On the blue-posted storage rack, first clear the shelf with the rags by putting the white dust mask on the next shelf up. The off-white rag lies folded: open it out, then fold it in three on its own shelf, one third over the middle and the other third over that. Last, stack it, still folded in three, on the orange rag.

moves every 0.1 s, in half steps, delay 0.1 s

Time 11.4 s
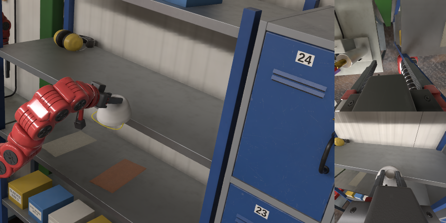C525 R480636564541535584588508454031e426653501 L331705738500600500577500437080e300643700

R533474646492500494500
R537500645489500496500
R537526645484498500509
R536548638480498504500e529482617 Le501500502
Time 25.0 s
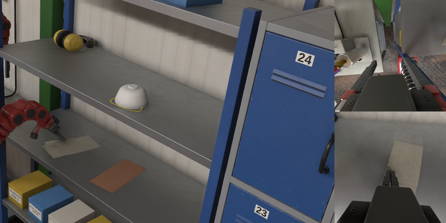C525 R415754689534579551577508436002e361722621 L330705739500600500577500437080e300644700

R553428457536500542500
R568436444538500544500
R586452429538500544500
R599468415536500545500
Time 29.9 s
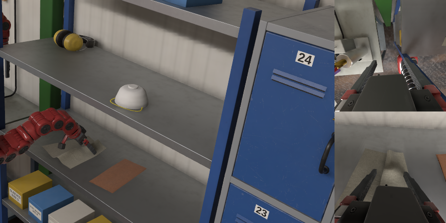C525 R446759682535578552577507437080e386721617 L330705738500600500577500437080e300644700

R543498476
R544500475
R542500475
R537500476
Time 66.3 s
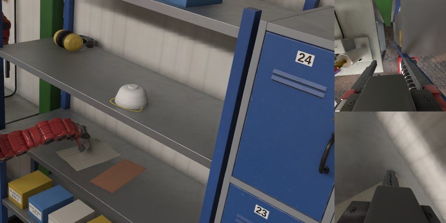C525 R441755702525556579586450508002e386722615 L330705738500600500577500437080e300643700

hold
R500498497
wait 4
R500498497
hold
hold
R503494500499504508500
R504488502499508517500
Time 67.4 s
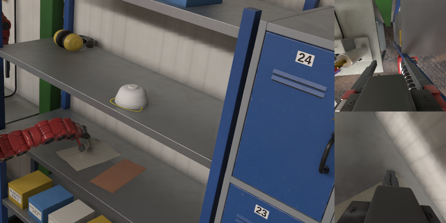C525 R441755702525556579586450508002e386722615 L330705738500600500577500437080e300643700

R505482506497512527500
R507480508496516532500
R509480511496518538500
R513482510497520539500
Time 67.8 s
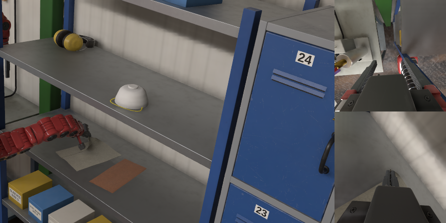C525 R442753703523559577591459504002e389718617 L330705738500600500577500437080e300643700

R516482507497520539500
R520482504499520538500
R520484502499522538500
R521486500499524538500
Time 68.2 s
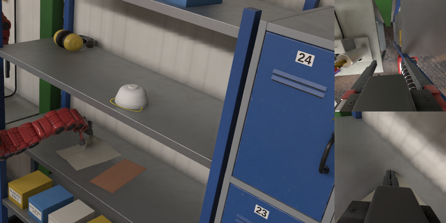C525 R444751705518564574597478495002e397713618 L330705738500600500577500437080e300643700

R523488499500524537500
R521490497500524537500
R520494496502524536500
R523492496503524537500
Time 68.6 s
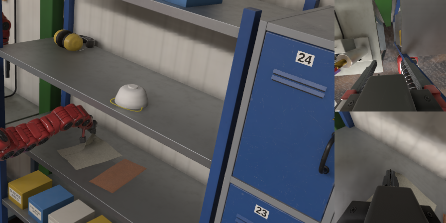C525 R447750705514568572599497483002e405708618 L330705738500600500577500437080e300643700

R523496493503524537500
R523500493504526536500
R525500489506526534500
R522504489507526536500
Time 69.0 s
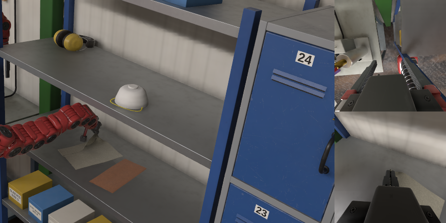C525 R451749705511569571594515471002e413704616 L330705738500600500577500437080e300643700

R521508487510524536500
R522510486512524535500
R524512485513526534500
R521514485515526532500
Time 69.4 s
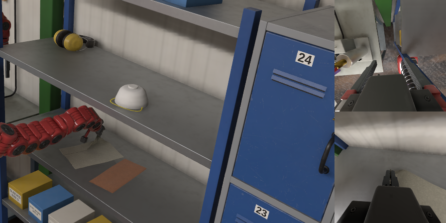C525 R454751703507568573585533460002e418703614 L330705738500600500577500437080e300643700

R520518483513528531500
R517522483515528529500
R514522485514526525500
R510518487513522521510
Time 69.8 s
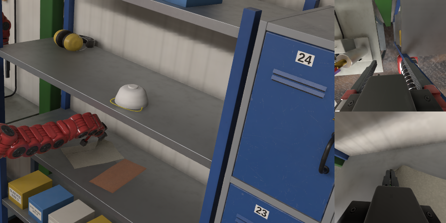C525 R458753701507564576572550452002e420706611 L331705738500600500577500437080e300643700

R511508485509516513500
R514500483505510506514
R524492476497504497500
R534486469490502488504
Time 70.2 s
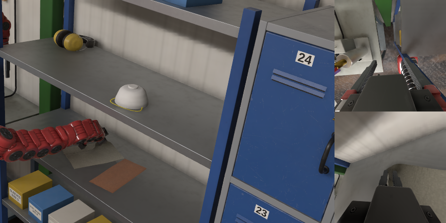C525 R460756700509561579563558448016e419711608 L331705738500600500577500437080e300643700

R544480462483500477500
R544478457478500471503
R527474445478500471500
R497476432478500477505
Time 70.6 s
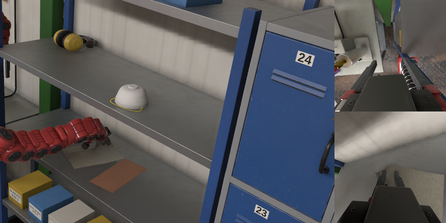C525 R465754695515564575567550445023e419710608 L331705738500600500577500437080e300643700

R468472411479500479500
R446470391477502480504e380510516 Le504500502
R437466375475502480500e365492521
R432466363474504482505e362482521
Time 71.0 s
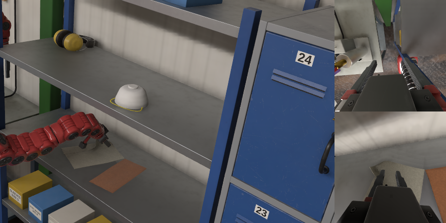C525 R463750684523570568573534440032e408714610 L331705738500600500577500437080e300643700

R433466357474504482500
R432472356473504484505 L500498497
R431470361473502481500e402494502
R434466367473502481500e403484504 L502498496
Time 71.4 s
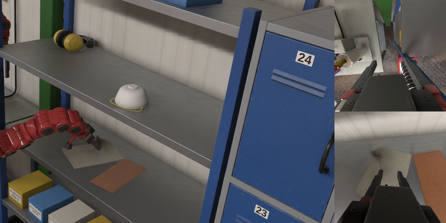C525 R453745664531575558574519436042e388712612 L330705738500600500577500437080e300643700

R441468385476502481500e414476508
R448476405478502487500e433478508
R465486435e457486505
R480492464492500497503e477490504 L500498497
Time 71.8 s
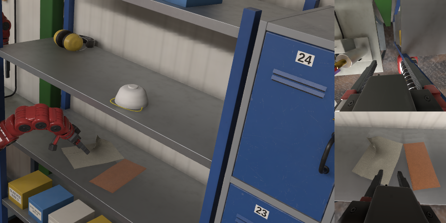C525 R445740646540577549575504434042e374710612 L330705738500600500577500437080e300643700

R491498484
hold
hold
hold
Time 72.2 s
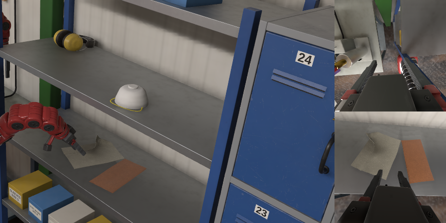C525 R442739642541578546575500433045e371709612 L331705738500600500577500437080e300643700

hold
hold
R504502523500494500500e499484514 L500496497
R509506550502488499500e503478521
R515508588503480497500e514480525
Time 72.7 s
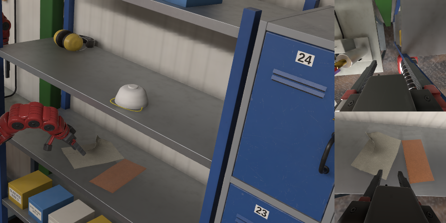C525 R442739643541579546575500434045e371709613 L330705738500600500577500437080e300643700

R520512612505474496500e532490522
R521512632507470496500e550500518
R522514639507468496500e563506515
R522512642507466496500e580514510
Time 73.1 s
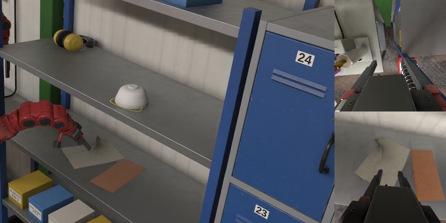C525 R445742659536578552583500444045e375706616 L330705738500600500577500437080e300643700

R522512639507466496500e590516507 Le505496503
R521512619507470496500
R514514593507476499500
R510508557
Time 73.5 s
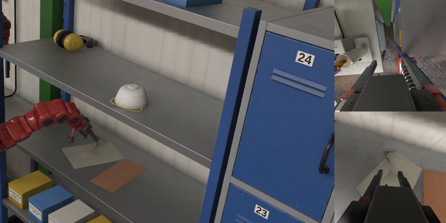C525 R449744680527576559591499459045e386708618 L331705738500600500577500437080e300643700

R505504530
R501500510503496500500
hold
hold
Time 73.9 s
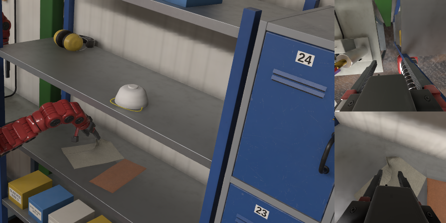C525 R450745686525575562593500463045e392708618 L331705738500600500577500437080e300643700

hold
R502504499501508502497
R502508499501516504495
R502514499502524506500
R502518499501530507497
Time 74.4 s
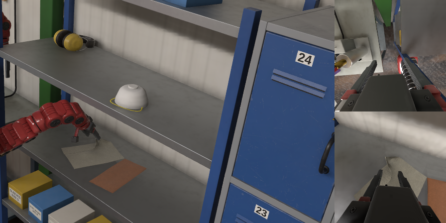C525 R450745686526575562592501461040e392708618 L331705738500600500577500437080e300643700

R502522499502532509500
R502522499502534509500
R502522499502534509500
R503520497502534509495
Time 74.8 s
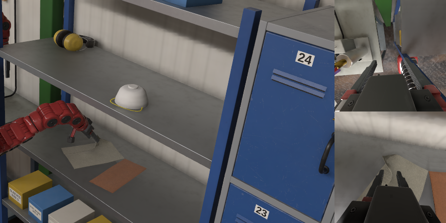C525 R450748686532575558585505447037e389710619 L330705738500600500577500437080e300643700

R503520497502534509500
R500520497502534509500
R502520496502534509500
R500520497504534507496
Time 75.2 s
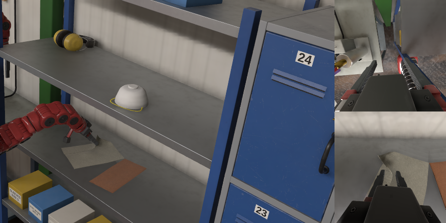C525 R451752686538576552574509433032e386711621 L331705738500600500577500437080e300643700

R503518497504532507500
R503516497502528506500
R503518500
R503520503500510503500
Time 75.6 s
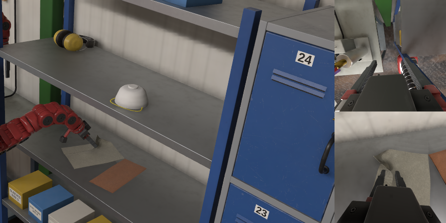C525 R451755686543577547561513422028e384712622 L330705738500600500577500437080e300643700

R503518503
R500512503
R495506507
R491500511
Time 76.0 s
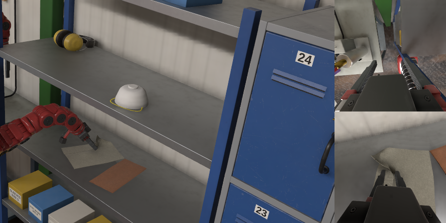C525 R451758687544578544557513419028e385714623 L331705738500600500577500437080e300643700

R488498513
R487496516503500500497
R487490516510500505500
R489484515518500511500
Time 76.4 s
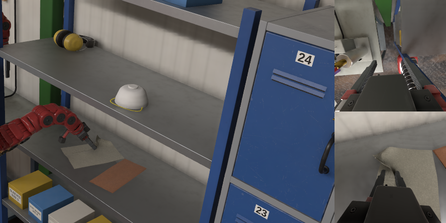C525 R450759689544578544557514419028e384713624 L330705738500600500577500437080e300643700

R489476512523500517497
R491470511526500518493
R491470511520500514500
R492474509513500510500
